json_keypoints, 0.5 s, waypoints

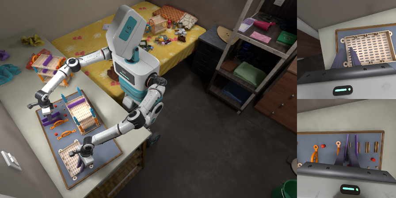R 688 -263 78, 20 -7 -98, -32 -95 0, 17. L 720 205 66, 47 -5 -88, -10 -99 0, 27. Base. Camera 650 701 1218, -44 -41 -80, -70 71 3
{"right": {"points": [664.1, -255.3, 195.6, 693.4, -245.8, 78.2, 681.7, -280.7, 78.2]}, "left": {"points": [664.0, 210.7, 172.3, 717.5, 181.3, 66.3, 722.2, 228.2, 66.2]}, "base": [0.0, 0.0, 0.000]}

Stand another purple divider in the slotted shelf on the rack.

{"right": {"points": [664.1, -255.1, 165.5, 693.6, -245.4, 48.2, 682.1, -280.3, 48.2]}, "left": {"points": [663.9, 210.7, 172.6, 717.4, 181.3, 66.6, 722.1, 228.1, 66.5]}, "base": [-0.1, 0.0, 0.000]}
